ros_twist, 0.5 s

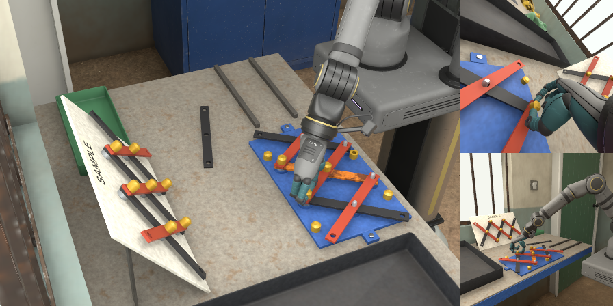R 454 367 25, 0 0 -100, 82 57 0, 5, tips 14 26 90, 17 51 91, 6 37 61. Base. Camera 907 1035 830, -31 -68 -66, -92 40 2

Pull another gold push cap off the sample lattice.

twist: {linear: {x: -0.007, y: -0.004, z: -0.007}, angular: {x: 0.20, y: -0.30, z: 0.00}}
gripper: {position: 0.000}
thumb: {thumb_x: 0.001, thumb_y: 0.006, thumb_z: -0.004}
index: {index_x: 0.002, index_y: -0.007, index_z: -0.003}
middle: {middle_x: 0.000, middle_y: 0.000, middle_z: -0.009}
cmd_vel: {linear: {x: 0.000, y: 0.000}, angular: {z: 0.000}}
